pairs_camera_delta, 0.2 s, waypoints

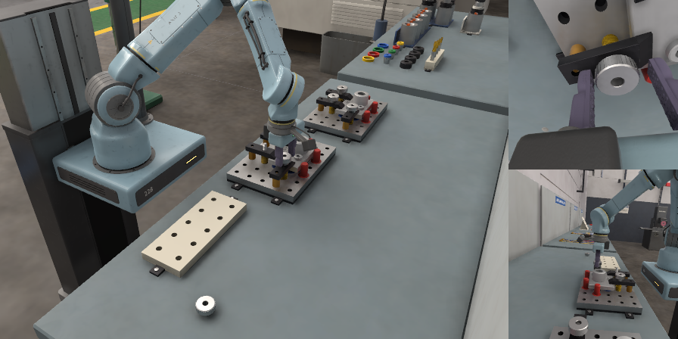R 66 -23 1068, 0 83 56, 59 -45 67, 48. Base. Camera 667, 0 -83 -56

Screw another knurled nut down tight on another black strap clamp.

position x=+15 y=+3 z=-4 rotation rx=+0.1 ry=-37.9 rz=-25.4 | base forward=+0 left=-1 turn_left=+0.0
